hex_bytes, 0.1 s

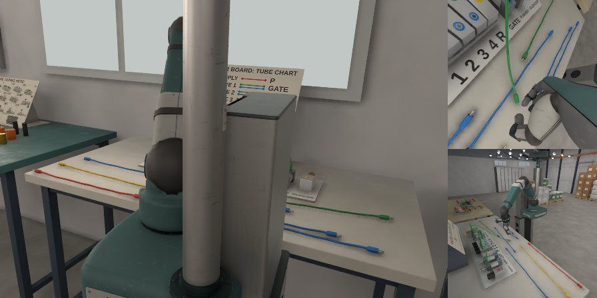R -103 416 1126, -51 85 15, 68 51 -53, 10, tips 18 29 106, 18 65 108, 7 43 74. Base. Camera 502, 1 29 96, 100 -4 0

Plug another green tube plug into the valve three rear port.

81383680171478C93AE64800800800800800800800800800800800800
